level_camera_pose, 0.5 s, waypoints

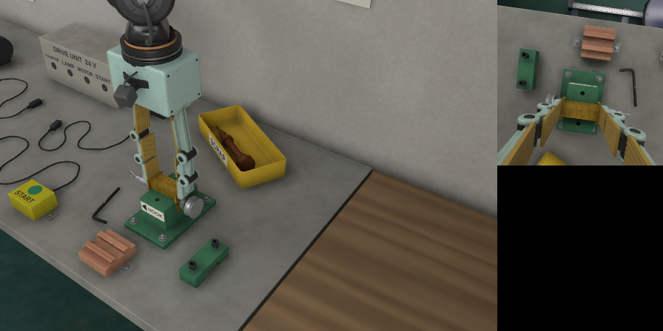R -139 582 698, 0 100 0, -81 0 58, 69. Camera 1482, 1 62 78, 100 -1 0
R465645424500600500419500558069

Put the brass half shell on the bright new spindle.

R465646424500600500419500558064
